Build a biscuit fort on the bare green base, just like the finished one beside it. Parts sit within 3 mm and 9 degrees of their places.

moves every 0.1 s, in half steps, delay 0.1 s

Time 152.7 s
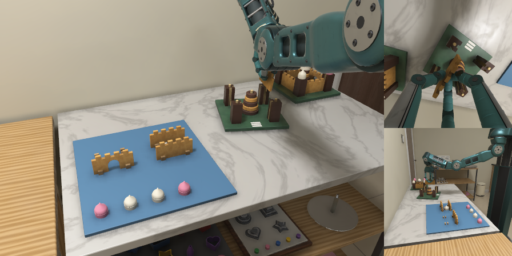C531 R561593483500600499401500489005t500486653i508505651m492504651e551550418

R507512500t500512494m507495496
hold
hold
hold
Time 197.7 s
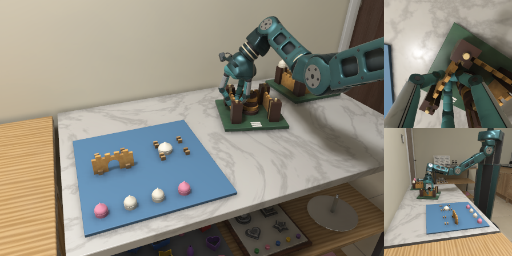C531 R535614480490600501599510509004t500485652i507504650m493504650e578566419

R500508500i495495496m506495496
Rt500510495i495495497m506495496
Ri495495497m506495496
Ri495495497m506495496
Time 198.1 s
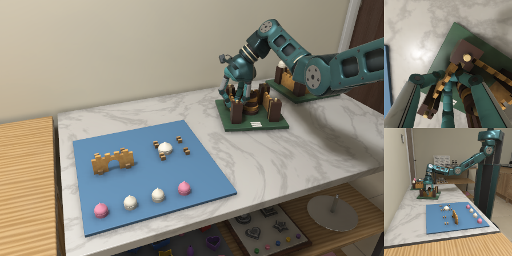C531 R535615480490600501599510509004t500485652i507504650m493504650e579566419

Ri495495496m506495496
Rt500507496i496496497m505496497
Rt500502499i499499499m502499499
Rt500499500i501500500m499500500
Rt500499500i501501500m499501500
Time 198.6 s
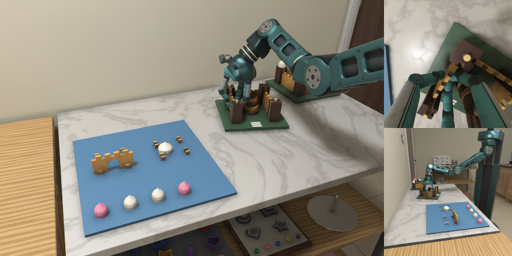C531 R535615480490600501599510509005t500484652i508504650m493504651e579566418

Rt500499500i502501500m498501500
Rt500498500i502501500m497501500
Rt500495500i507504501m492504501
Rt500494499i508505501m491505501
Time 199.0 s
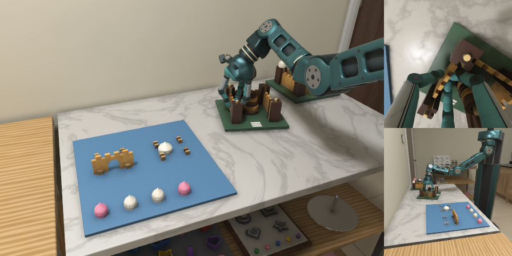C531 R535615480490600501599510509010t500482653i510506650m490506651e579566418

Rt500497500i508504502
Rm495503501
Ri503502501
hold
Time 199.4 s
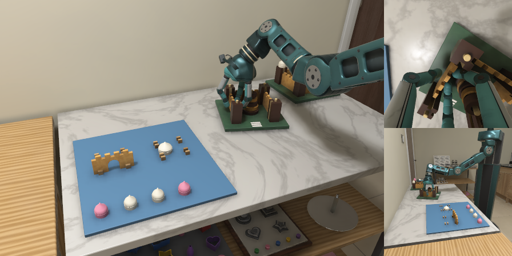C531 R535615480490600501599510509025t500478653i518510652m482510652e579566418

hold
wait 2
R500494500
R500486500
R500468500
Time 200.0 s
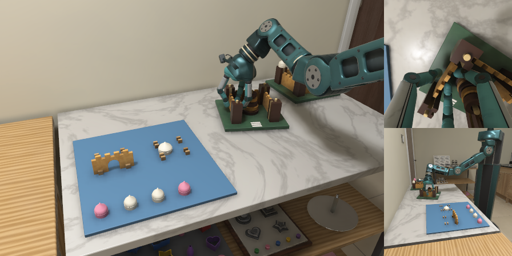C531 R535614480490600501599510509027t500478653i519511652m481511652e578566419

R500450500
R498436501
R497436499
R489452496
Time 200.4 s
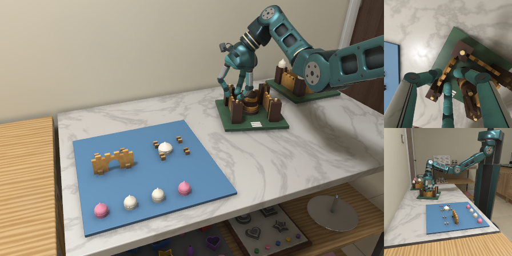C531 R535604480490599501599510509027t500478653i519511652m481511652e578564420

R480472492499500498500
R456488483499502498500
R434496474499504498500
R410500461499506498500
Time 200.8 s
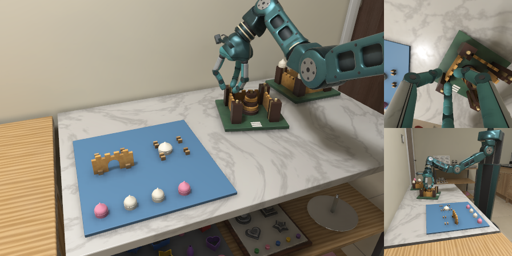C531 R527599477491600501599509507027t500478653i519511652m481511652e573562419

R396500450500508496500
R387500441500508496500
R387500434501508497500
R390500428499508498500
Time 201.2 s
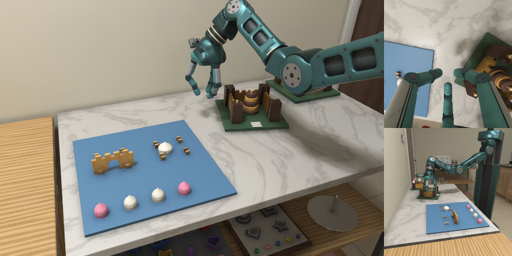C531 R505599466494600501600506502027t500478653i519511652m481511652e560562412

R391500421499508498500
R394500418499508498500
R398500411501508497500
R402500407501508497500
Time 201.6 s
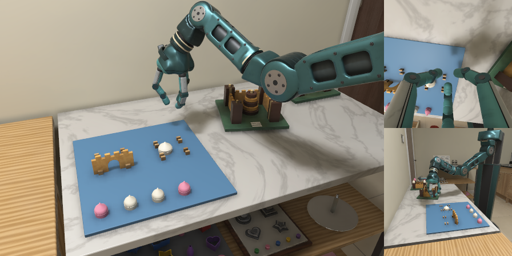C531 R484599449496600501600504496027t500478653i519511652m481511652e548562403

R405500403499508498500
R410500399498510496500
R414500395498510496500
R423500395499508498500
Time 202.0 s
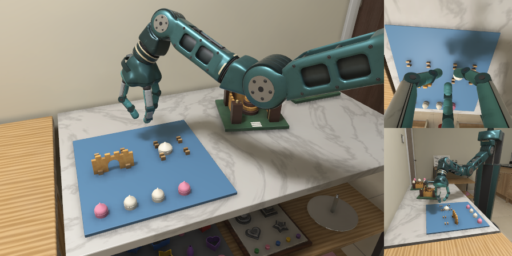C531 R465599428499600500599501489027t500478653i519511652m481511652e537559392

R432506399499506498500
R447516417499506498500
R463526436
R480528463500502500500
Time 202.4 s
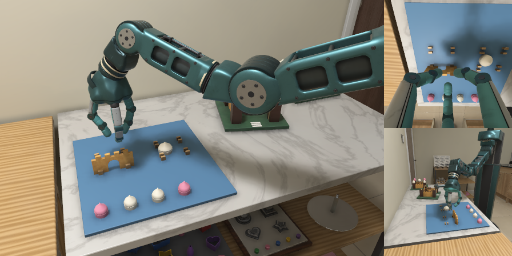C531 R454602411500600500599500485027t500478653i519511652m481511652e530557382

R490520483
R497510495
hold
hold
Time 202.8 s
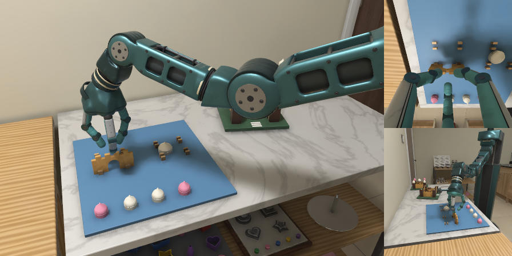C531 R452605408500600500599500485027t500478653i519511652m481511652e530557380

hold
hold
R498504501
R496510502
R495520503
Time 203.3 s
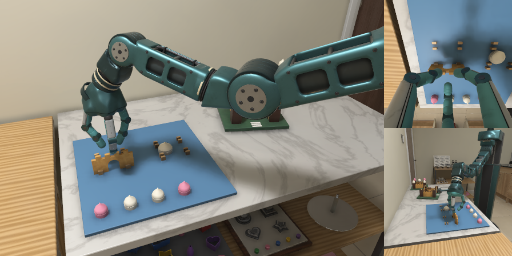C531 R452606409500600500599500485027t500478653i519511652m481511652e530557380

R497528504
R499530503
R500528500
R500524500
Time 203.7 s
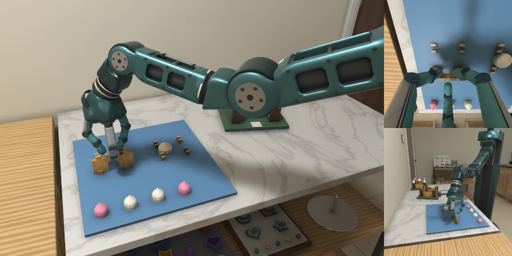C531 R452611409500600500599500485027t500478653i519511652m481511652e530557381

R500520500
R500514500
R500508500
hold
